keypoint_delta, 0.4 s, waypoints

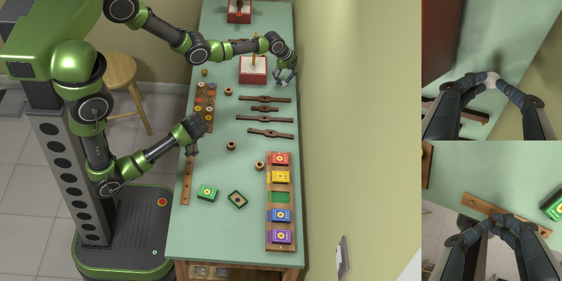R -85 1422 1111, 0 100 0, 43 0 -90, 0, tips 0 -8 145, 12 9 147, -12 3 146. L 323 1473 1552, 0 100 0, 98 0 19, 15, tips 0 15 145, 12 -16 147, -12 -17 147. Base. Camera 2259, 0 77 63, 100 0 0

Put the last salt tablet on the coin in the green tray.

R499500499500499501501499501t500509496i500491496m500494497 L495470495485500497515500503t500491496i500507497m500507497 B500500500
